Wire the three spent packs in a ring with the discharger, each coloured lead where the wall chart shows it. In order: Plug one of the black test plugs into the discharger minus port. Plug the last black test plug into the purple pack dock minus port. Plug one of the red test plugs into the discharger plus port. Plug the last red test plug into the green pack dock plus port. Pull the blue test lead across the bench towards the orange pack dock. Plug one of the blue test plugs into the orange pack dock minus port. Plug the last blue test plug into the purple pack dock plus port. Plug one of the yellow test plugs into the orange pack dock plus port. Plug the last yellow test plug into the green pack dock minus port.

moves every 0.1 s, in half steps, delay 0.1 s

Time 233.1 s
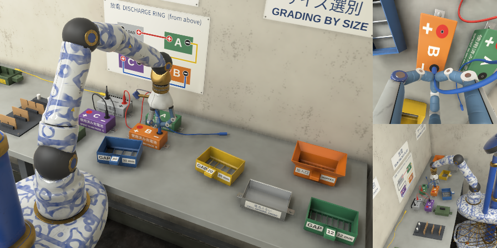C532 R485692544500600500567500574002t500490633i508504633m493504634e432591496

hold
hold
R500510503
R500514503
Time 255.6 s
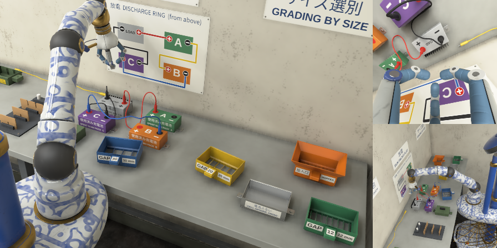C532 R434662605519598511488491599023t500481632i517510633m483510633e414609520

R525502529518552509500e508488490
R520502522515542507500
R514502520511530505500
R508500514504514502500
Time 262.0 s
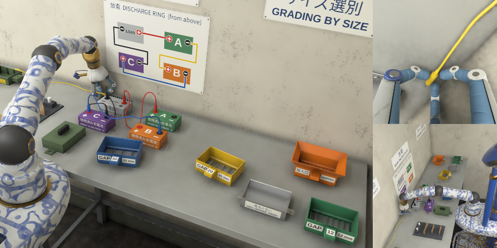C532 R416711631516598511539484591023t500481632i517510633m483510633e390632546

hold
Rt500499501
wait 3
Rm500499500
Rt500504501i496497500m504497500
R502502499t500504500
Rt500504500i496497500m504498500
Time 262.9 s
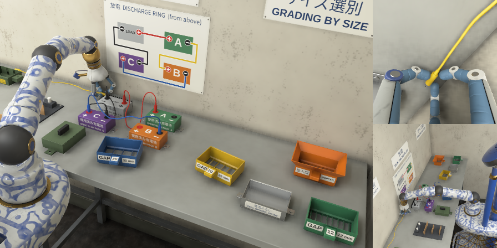C532 R416711631516598511539484591019t500483633i515509633m485509633e390632546

Rt500499500i499500500m501500500
Rt500501499i497498498m503498498
Rt500502498i495497496m504497496
Rt500502499i496498497m503497497
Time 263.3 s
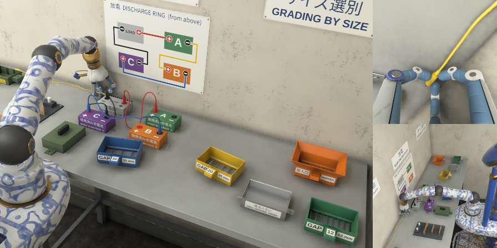C532 R416711631516598511539484591015t500484632i513508633m487508632e390632546

Ri498498498m501498499
Ri499498500
hold
Rt500502499i499497499
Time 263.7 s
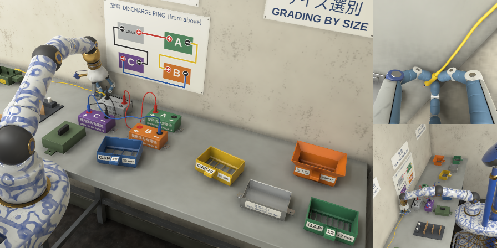C532 R416711631516598511539484591013t500484632i512508632m488507632e390632546

hold
hold
hold
hold
R500494500t500505498i496495497m503496498
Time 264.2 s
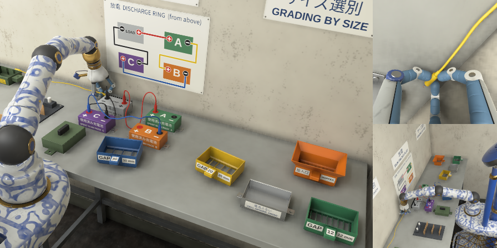C532 R416711631516598511539484591013t500484632i512507632m489507632e390632546

R500488500t500508496i492493494m507494495
R500482500t500510494i490492492m509492493
R499478498t500510494i491492492
R498474494m506492494
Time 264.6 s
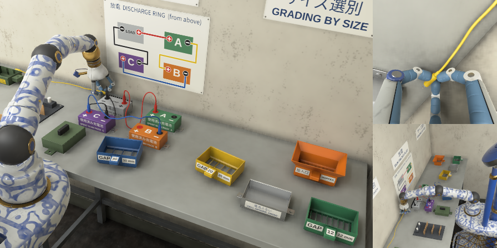C532 R416709631516598511539483591010t500485632i510507631m492507631e390632546

R496472491t500510494i492491493m504491495
R495472489
R495474489
R497484492
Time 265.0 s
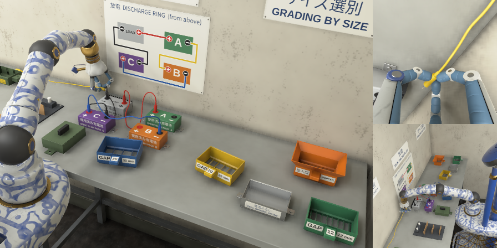C532 R415703629516598511539483591009t500485632i510507631m493507631e389627544

hold
hold
Rt500511493i493491493m503490495
hold
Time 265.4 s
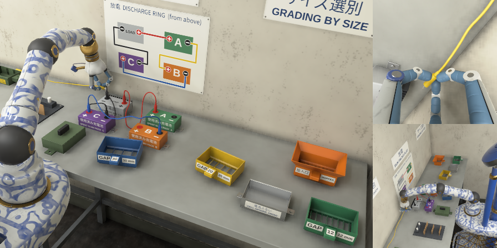C532 R415702629516598511539484591009t500485632i510507631m493507631e388625543

hold
hold
hold
R499478496503504500500t500512493i494490493m502490495
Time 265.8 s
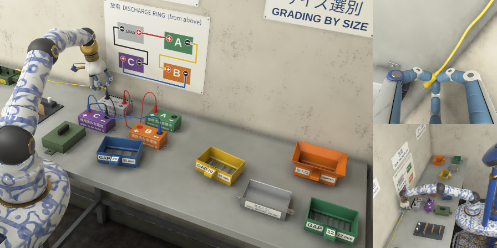C532 R415702629516598511539484591009t500485632i510507631m492507631e388625543

R496454491506506501500
R489430474510510503500
R483418458515516507500
R479412446519520509500
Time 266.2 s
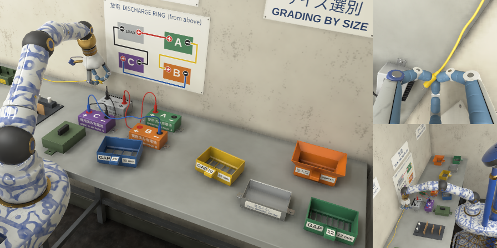C532 R413691625515598515544479587009t500485632i510506631m492506632e387618539

R479416442520522508500t500514491i493489492m503489494
R487422436520522511500t500515489i491488490m505488492
R495426430521524512500t500513491i493488491m503489493
R514436422522524514500i492488491m504488493
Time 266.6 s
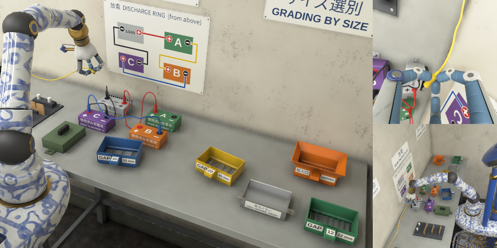C532 R409673613512595529560470574009t500485632i510506631m492506631e384597519

R530450418523524516500t500514491i490487489m506487491
R548468419522524517500t500512492i492488491m503488493
R561480420519522516500t500511493i494489493m501490495
R570488422519520516500t500510494i495490494
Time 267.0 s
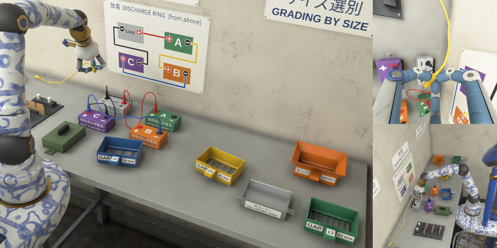C532 R417663596508590543576466556009t500485632i510506631m492506631e387585496

R571494423518520515500t500511493
R571500428518520515500
R575504430517518517500
R579510432517518517500
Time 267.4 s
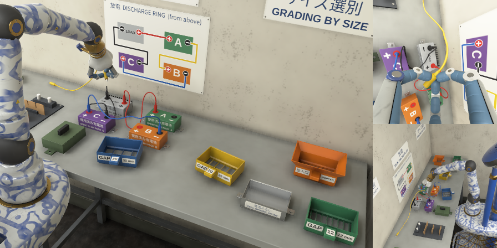C532 R431662582505584554585468541009t500485632i510506632m492506631e390581481

R580518436517518517500
R580528444517518520500
R582538450517516520500
R578550458517514517500
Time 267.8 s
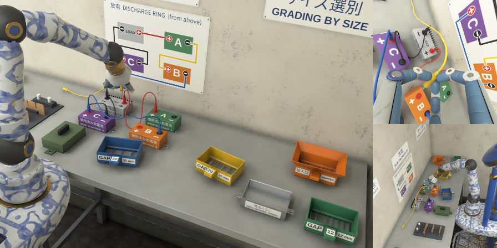C532 R450666567501576565595479523009t500485632i510506632m492506631e393581478

R568562464516514516500
R553578475511510512500
R537588484507506507500
R519572492505504504500e541528554
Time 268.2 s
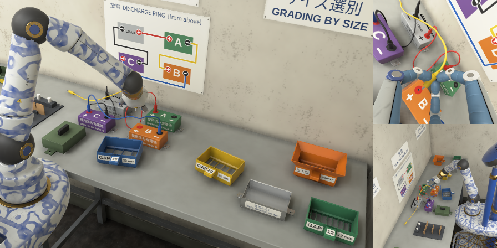C532 R464681561499569572598487513009t500485632i510506632m492506631e404585491

R505546497
R497526500500500500500t500512492
R499516498
R500508500
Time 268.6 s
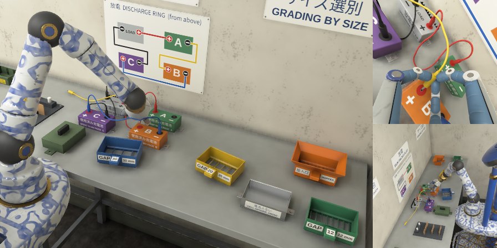C532 R465691560499568574599489512009t500485632i510506632m492506631e410590499

hold
hold
hold
hold
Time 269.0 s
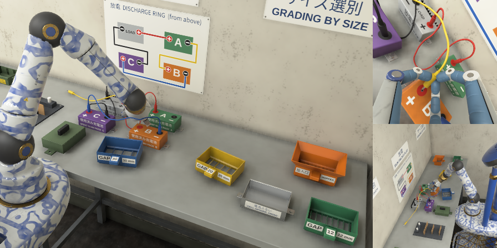C532 R465691560499568573599488512009t500485632i510506632m492506631e410590500

R500502500
R502504499
R502506499
R503508500
R504508499
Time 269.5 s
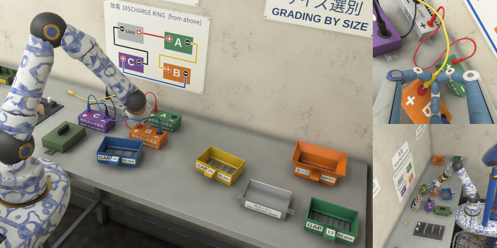C532 R466692560499568573599488512009t500485632i510506632m492506631e411591500

R504508499
R502506499
R502504499
R502504499
